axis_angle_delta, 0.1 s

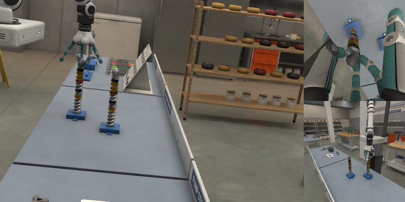R 321 324 277, 0 0 -100, 40 -92 0, 21, tips 0 -20 145, 97 -32 142, 11 12 145, -7 18 146, -92 -30 144. Base. Camera 824 -1738 677, -7 97 -25, 99 10 13

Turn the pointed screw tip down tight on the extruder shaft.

position: -0.3 -0.2 0.2; rotation: -0.68 0.48 -0.55 0.4; gripper: 1.0; thumb: 0.0 -0.1 0.0; index: 0.1 0.0 0.0; middle: 0.0 0.1 0.0; ring: -0.1 0.0 0.0; little: 0.0 0.0 0.0
base: 0.0 0.0 0.0
